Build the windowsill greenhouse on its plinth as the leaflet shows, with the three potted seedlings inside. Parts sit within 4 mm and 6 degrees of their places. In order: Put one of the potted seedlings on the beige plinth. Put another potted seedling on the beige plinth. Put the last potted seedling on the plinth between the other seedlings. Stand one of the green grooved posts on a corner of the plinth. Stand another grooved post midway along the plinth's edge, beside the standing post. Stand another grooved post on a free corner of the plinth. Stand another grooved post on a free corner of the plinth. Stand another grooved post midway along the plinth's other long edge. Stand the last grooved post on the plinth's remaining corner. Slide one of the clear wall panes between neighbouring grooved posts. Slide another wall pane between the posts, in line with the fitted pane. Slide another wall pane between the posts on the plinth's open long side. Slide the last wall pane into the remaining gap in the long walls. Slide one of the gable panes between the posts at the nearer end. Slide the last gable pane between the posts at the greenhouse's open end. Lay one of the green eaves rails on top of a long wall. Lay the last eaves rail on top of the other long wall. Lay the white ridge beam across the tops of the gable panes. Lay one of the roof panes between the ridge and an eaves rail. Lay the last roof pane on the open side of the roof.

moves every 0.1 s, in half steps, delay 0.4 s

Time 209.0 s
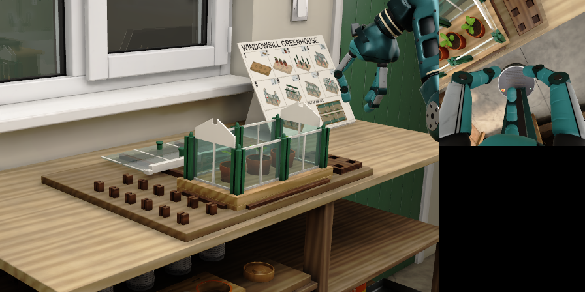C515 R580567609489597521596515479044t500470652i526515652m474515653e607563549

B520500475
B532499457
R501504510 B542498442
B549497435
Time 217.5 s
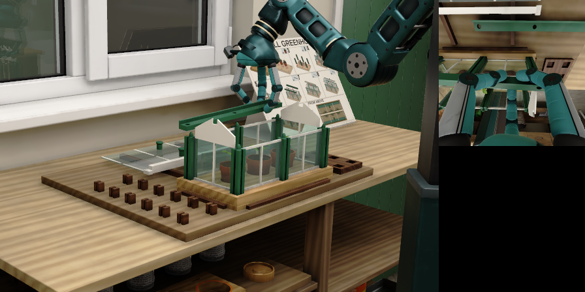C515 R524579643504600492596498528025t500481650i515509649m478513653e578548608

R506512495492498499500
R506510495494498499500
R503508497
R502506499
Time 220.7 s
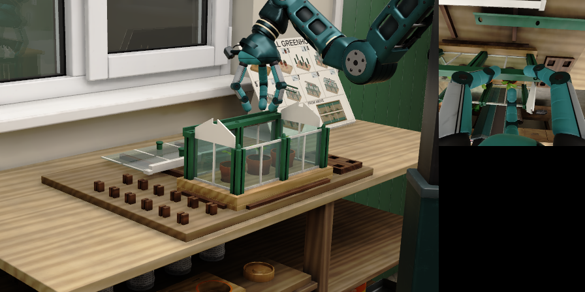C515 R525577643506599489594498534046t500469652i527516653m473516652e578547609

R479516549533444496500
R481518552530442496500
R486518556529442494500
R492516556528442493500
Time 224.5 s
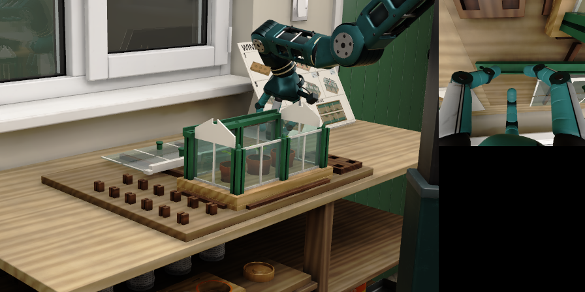C515 R535601677481598511405485473046t500469652i527516652m473516652e572540616

R500528500
R500524500
R500516500
hold
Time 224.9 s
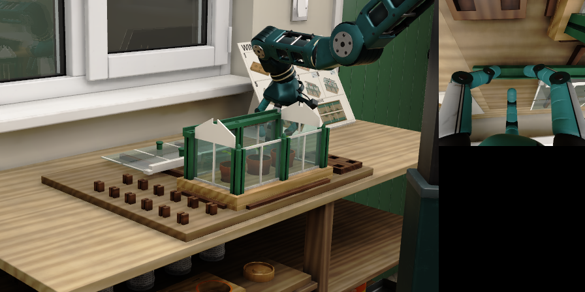C515 R535607677481598510405484473046t500469652i527516652m473516652e572539617

hold
Rt500503500i498499500m502499500
Rt500508500i493496500m507496500
Rt500512500i490494500m510494500
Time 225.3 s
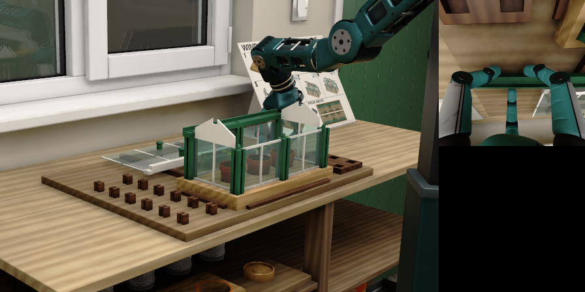C515 R535611677481598510405484473046t500469652i527516652m473516652e571538618

Rt500510500i489494500m510494500
Rt500505500i495497500m499500500
Rm502499498
Rt500506497i493496496m510494495
Rt500510495i487493493m517490493
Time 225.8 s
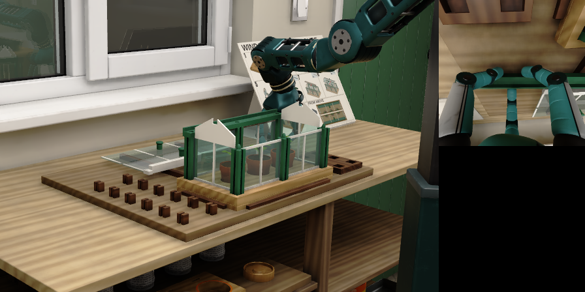C515 R535611677481598510405484473032t500477653i521512653m477513653e571538618

Rt500513494i484491491m521488491
Rm521488490
hold
hold
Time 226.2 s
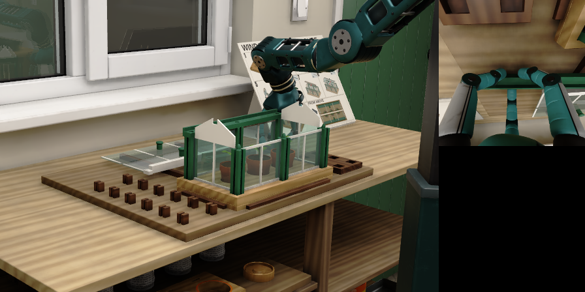C515 R536611677481598510405484473027t500481652i517510652m477513653e571538617

Rm521488490
R500500500
R499488498
R497472500
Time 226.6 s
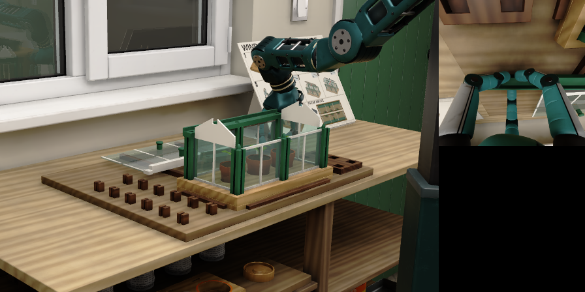C515 R536611677481598510405484473020t500488649i513507650m476514653e571538617

R496456501501500502500
R493446501504504505500
R477432501508514516500
R462422501513522528500
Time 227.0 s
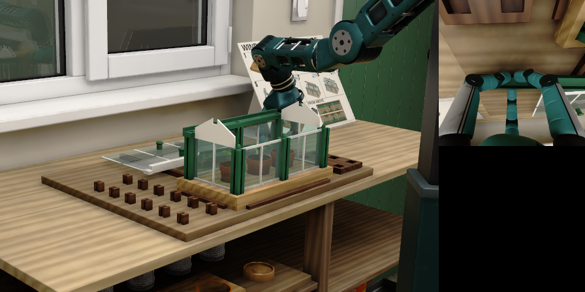C515 R536610677481598510405484473018t500489649i511506649m476514653e572539617

R452426499515528534500
R448434494515532537500
R448440491514534538500
R454448489514536538500
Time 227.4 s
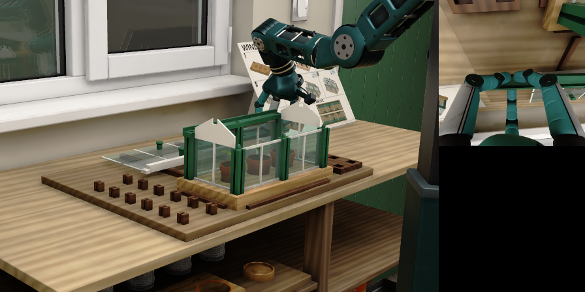C515 R533598678476596514405480477017t500489649i511506649m476514653e573541615

R459450485511536538500
R463454481506536539500
R466456479504536539500
R470460476501538538500
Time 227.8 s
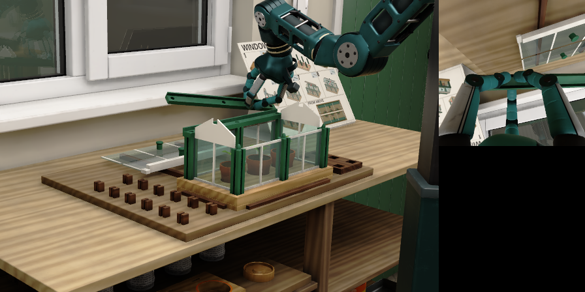C515 R521583677457584533410456495017t500489649i511506649m476514653e573544611

R473462473498538538500
R480466473494538536500
R484470469493540535500
R489474468490540535500
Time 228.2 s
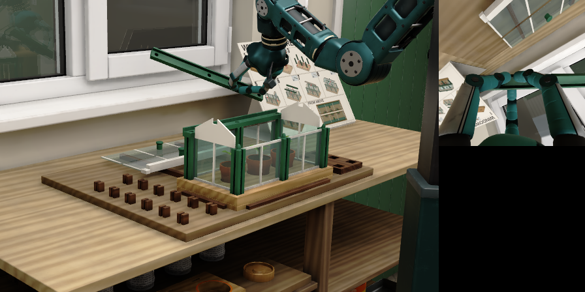C515 R512571673447566553430430517017t500489649i511506649m476514653e574548604

R492476465487538534500
R493478464486538533500
R496484461482540531500
R499486459480540529500
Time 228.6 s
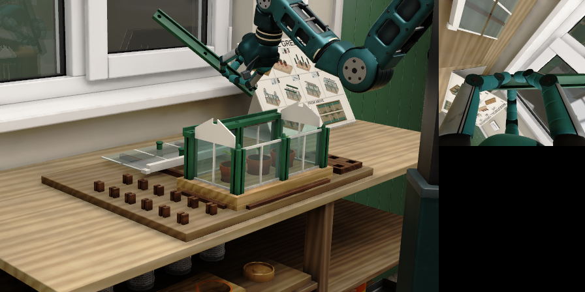C515 R508564668448555565456417535017t500489649i511506649m476514653e574550600

R504490458479540528500
R507494455476540528500
R509496451473538527500
R509498448471538524500
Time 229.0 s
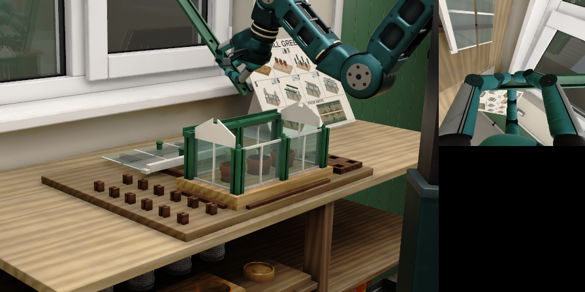C515 R506559659457552574494416554017t500489649i511506649m476514653e575553594

R509502445468538521500
R509506443469538518500
R510508440467536517500
R511508439464536517500
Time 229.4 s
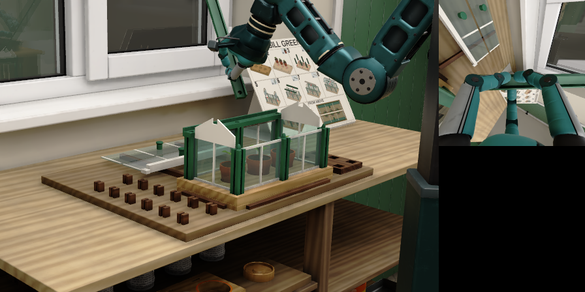C515 R508558649468558575528430566017t500489649i511506649m476514653e575554591

R513510434462536514500
R516512432462536511500
R516514429461536506500
R517516426460536505500
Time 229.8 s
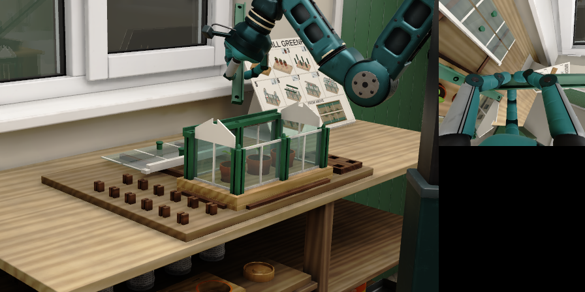C515 R510560637479570568552449569017t500489649i511506649m476514653e575555588

R517516423460534502500
R517518423459534498500
R518520422458534496500
R519520426461532494500
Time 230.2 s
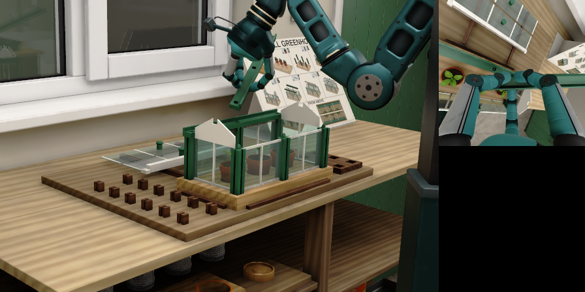C515 R513563622488586550573473562017t500489649i511506649m476514653e576555585

R514512454475520495500
hold
R500500500
hold
